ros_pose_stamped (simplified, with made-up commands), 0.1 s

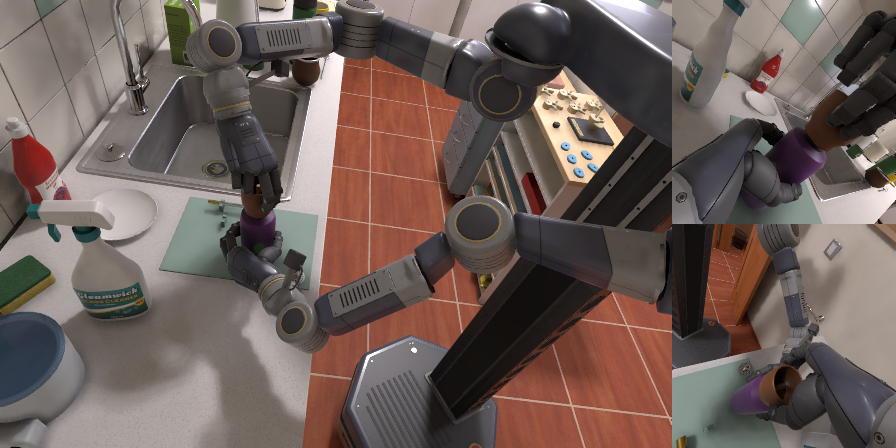R 483 -293 202, 0 -1 -100, -16 99 -1, 51, tips 14 15 124, 24 81 125, 6 81 125, -10 40 60, -21 40 54. L 485 -288 93, -49 -84 -24, -86 51 1, 58, tips 15 -10 124, 24 -83 125, 6 -83 126, -10 -43 56, -22 -42 51. Base. Camera 661 214 720, -39 -56 -73, -89 43 14
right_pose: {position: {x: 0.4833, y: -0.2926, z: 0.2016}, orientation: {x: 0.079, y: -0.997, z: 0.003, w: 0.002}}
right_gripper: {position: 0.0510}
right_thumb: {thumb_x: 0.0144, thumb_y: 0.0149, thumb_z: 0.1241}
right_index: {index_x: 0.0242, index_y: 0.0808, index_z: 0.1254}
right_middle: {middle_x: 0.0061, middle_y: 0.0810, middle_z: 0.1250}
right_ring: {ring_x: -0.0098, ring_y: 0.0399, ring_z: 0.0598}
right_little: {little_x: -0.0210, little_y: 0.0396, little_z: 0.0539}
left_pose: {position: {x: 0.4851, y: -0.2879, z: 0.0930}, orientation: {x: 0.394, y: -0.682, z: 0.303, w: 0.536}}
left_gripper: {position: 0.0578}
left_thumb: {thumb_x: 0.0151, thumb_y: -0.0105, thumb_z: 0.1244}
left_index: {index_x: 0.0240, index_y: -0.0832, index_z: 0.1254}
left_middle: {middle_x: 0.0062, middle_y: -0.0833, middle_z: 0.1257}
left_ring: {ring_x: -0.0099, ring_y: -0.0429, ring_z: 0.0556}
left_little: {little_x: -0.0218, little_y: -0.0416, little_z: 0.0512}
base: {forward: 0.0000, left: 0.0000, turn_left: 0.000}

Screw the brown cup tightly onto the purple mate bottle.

right_pose: {position: {x: 0.4831, y: -0.2927, z: 0.2000}, orientation: {x: -0.137, y: -0.991, z: 0.004, w: 0.002}}
right_gripper: {position: 0.0362}
right_thumb: {thumb_x: 0.0170, thumb_y: 0.0445, thumb_z: 0.1171}
right_index: {index_x: 0.0220, index_y: 0.0640, index_z: 0.1232}
right_middle: {middle_x: 0.0060, middle_y: 0.0650, middle_z: 0.1211}
right_ring: {ring_x: -0.0099, ring_y: 0.0405, ring_z: 0.0580}
right_little: {little_x: -0.0208, little_y: 0.0395, little_z: 0.0529}
left_pose: {position: {x: 0.4847, y: -0.2880, z: 0.0930}, orientation: {x: 0.393, y: -0.682, z: 0.303, w: 0.536}}
left_gripper: {position: 0.0431}
left_thumb: {thumb_x: 0.0173, thumb_y: -0.0413, thumb_z: 0.1185}
left_index: {index_x: 0.0223, index_y: -0.0669, index_z: 0.1233}
left_middle: {middle_x: 0.0062, middle_y: -0.0666, middle_z: 0.1214}
left_ring: {ring_x: -0.0101, ring_y: -0.0432, ring_z: 0.0552}
left_little: {little_x: -0.0213, little_y: -0.0411, little_z: 0.0516}
